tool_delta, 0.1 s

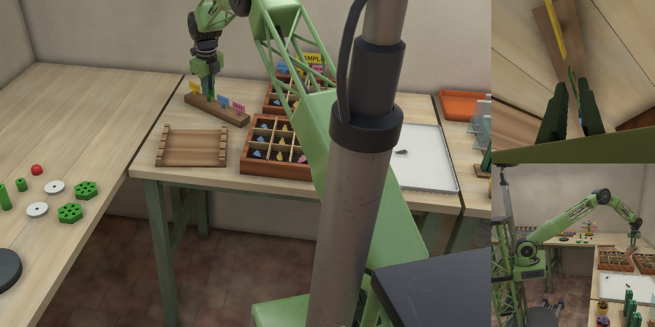R -120 776 1423, 1 100 0, 65 0 76, 16. Base. Camera 831, 0 60 80, 100 -1 0

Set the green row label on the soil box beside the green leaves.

R500500501500500500484 B500500500
